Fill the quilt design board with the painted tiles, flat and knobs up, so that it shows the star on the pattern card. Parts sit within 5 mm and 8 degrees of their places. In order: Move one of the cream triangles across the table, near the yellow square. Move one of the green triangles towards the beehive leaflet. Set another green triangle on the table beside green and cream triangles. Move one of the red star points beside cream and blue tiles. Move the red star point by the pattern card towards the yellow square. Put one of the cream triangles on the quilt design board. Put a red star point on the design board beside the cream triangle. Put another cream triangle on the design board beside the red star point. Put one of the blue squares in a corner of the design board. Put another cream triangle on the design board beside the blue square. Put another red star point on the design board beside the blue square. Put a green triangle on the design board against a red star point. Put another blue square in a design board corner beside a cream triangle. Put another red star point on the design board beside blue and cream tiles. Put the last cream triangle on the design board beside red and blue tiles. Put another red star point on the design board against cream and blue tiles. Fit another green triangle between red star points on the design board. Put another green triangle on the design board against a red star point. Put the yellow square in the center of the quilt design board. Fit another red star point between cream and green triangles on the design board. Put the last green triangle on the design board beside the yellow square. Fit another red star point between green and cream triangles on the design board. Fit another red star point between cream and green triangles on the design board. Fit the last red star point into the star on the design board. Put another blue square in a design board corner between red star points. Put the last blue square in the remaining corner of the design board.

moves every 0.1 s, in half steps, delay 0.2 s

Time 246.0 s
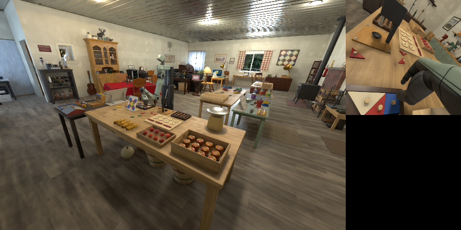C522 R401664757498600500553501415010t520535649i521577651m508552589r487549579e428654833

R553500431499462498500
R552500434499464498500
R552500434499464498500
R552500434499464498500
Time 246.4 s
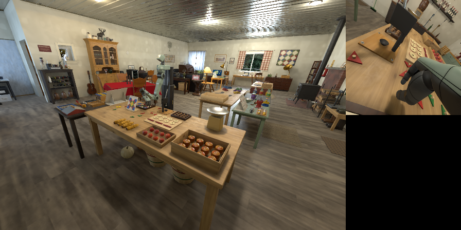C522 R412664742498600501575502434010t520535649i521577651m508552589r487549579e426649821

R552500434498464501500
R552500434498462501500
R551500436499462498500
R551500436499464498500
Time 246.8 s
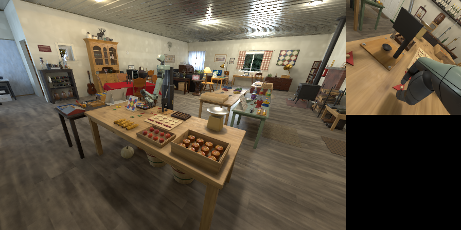C522 R423665727498600501591502458010t520535649i521577651m508552589r487549579e427642806

R551500436498464501500
R549502437498464501500
R547508442497466499500
R539514450499472498500
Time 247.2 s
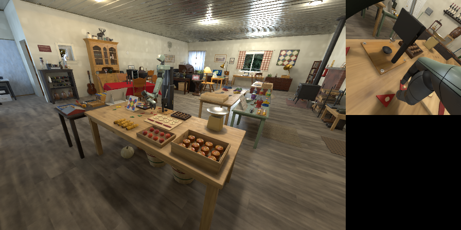C522 R434665713498600501599502485010t520535649i521577651m508552589r487549579e429631791

R523526468500482500500
R508534488
R500524500
hold
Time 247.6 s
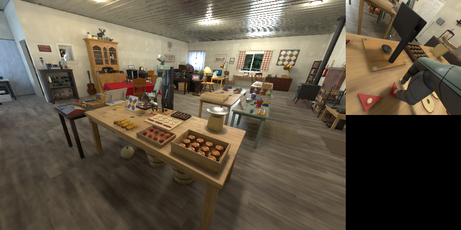C522 R440671705499600501600501500010t520535649i521577651m508552589r487549579e431623782

hold
hold
R501518497
R502534495
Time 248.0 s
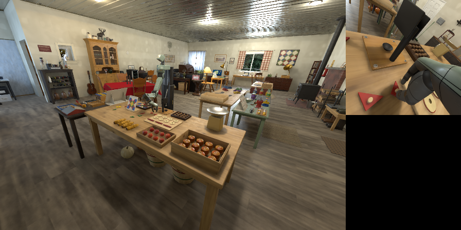C522 R440671705499600500600501499010t520535649i521577651m508552589r487549579e431623783

R500536496
R499526498
R500514500
hold
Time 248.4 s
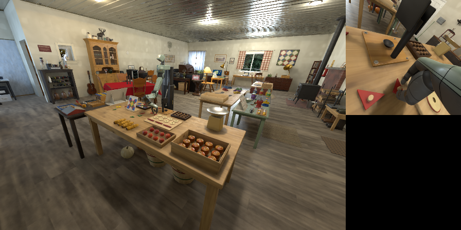C522 R440678705499600501600501499010t520535649i521577651m508552589r487549579e431623783

hold
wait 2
Rt499504500i500494500
Rt500506500i501493500
Ri501492500
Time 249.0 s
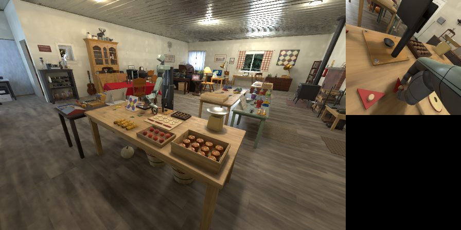C522 R440679705499600500600501499009t520536649i521576651m508552589r487549579e431623783

Rt500505500i501492500
Rt500505500i501493500
Rt500502499i501495498
Rt500505498i501493497m500500497r500500498
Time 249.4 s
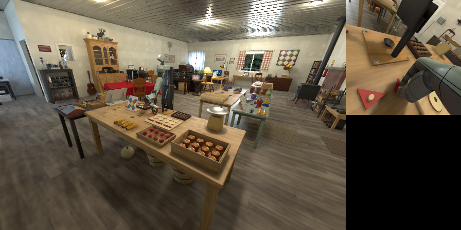C522 R440679705499600500600501499000t520541649i522569652m508552589r487549579e431623783

Rm500500496r500500496
R500486500t501507498i501495498
R500458500t501506498m500500496r500500497
R498430501500504500500m500500496r500500497
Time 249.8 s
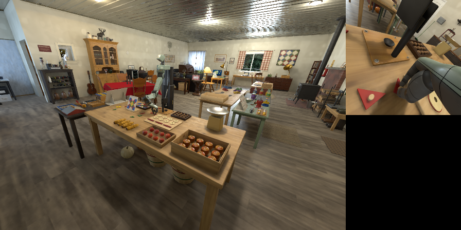C522 R440678705499600500600501499000t519541649i522567651m508552586r487549576e431623783

R492408501500510500500
R482410504500518500500t501505499m500501497r500501497
R471428504500528500500
R466454506500536500500
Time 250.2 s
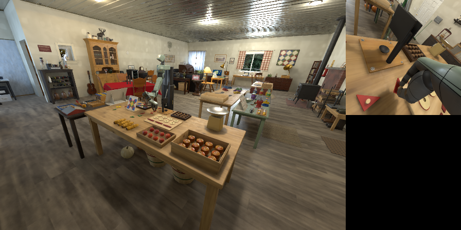C522 R438660705498600499600502492000t519541648i522568650m508553582r487549573e430623783

R465474505501538497500
R465486505501536497500
R465490505500536500500
R466492506500538500500
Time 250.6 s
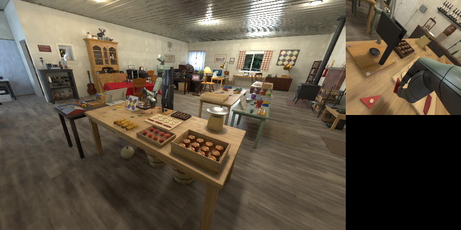C522 R431653706499600500594501465000t519541649i522567650m508553580r487550571e426627788

R466492508500538500500
R467494514498536501500
R470496522498536501500
R473498529500536500500
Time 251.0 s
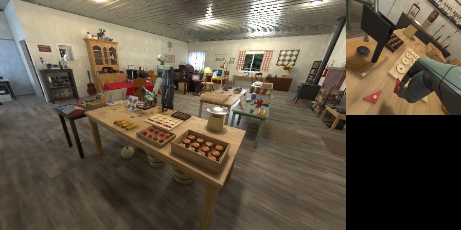C522 R423651708499600500580500440000t519541649i522567650m508553580r487550571e425632794

R475502537500536500500
R476506545500536500500
R480508555500536500500
R481508561501538502500
